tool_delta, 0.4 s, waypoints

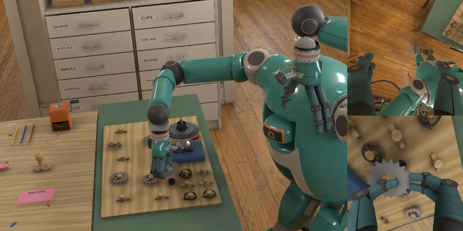R -110 1038 1519, 0 100 -1, -38 -1 -92, 19, tips 0 -21 130, 12 15 131, -12 15 131. L 269 622 1127, 0 100 0, -42 0 91, 126, tips 0 75 145, 12 -74 147, -12 -74 147. Base. Camera 1092, -3 47 88, 100 7 0

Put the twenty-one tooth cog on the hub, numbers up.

R446479498500500446485t500508496i500494497m500494497 L500500500 B500500500
